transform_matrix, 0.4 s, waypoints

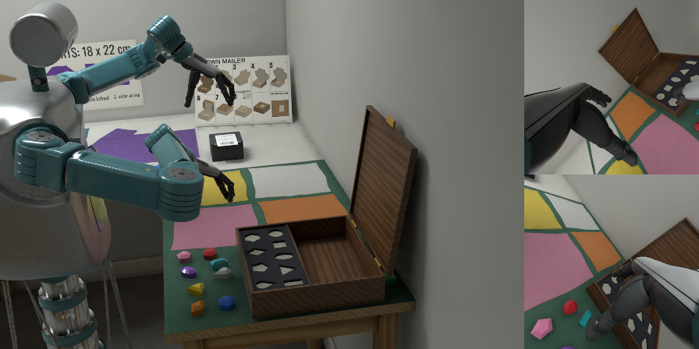R 409 -53 182, 0 0 -100, 97 23 0, 96, tips 15 -12 123, 21 106 124, 4 106 125. L 460 119 395, 0 0 -100, -97 24 0, 96, tips 15 12 123, 21 -106 124, 4 -106 125. Base. Camera 233 -1500 899, 20 89 -41, 97 -24 -5
right matrix: -0.228 0.974 -0.002 0.409 0.974 0.228 0.000 -0.053 0.000 -0.002 -1.000 0.182; gripper: 0.096; thumb: 0.015 -0.012 0.123; index: 0.021 0.106 0.124; middle: 0.004 0.106 0.125
left matrix: -0.244 -0.970 0.003 0.460 -0.970 0.244 -0.002 0.119 0.001 -0.003 -1.000 0.395; gripper: 0.096; thumb: 0.015 0.012 0.123; index: 0.021 -0.106 0.124; middle: 0.004 -0.106 0.125
base: 0.000 0.000 0.000

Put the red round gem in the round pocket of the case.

right matrix: -0.229 0.973 -0.002 0.409 0.973 0.229 0.001 -0.051 0.001 -0.002 -1.000 0.173; thumb: 0.015 -0.007 0.124; index: 0.021 0.101 0.125; middle: 0.004 0.101 0.125
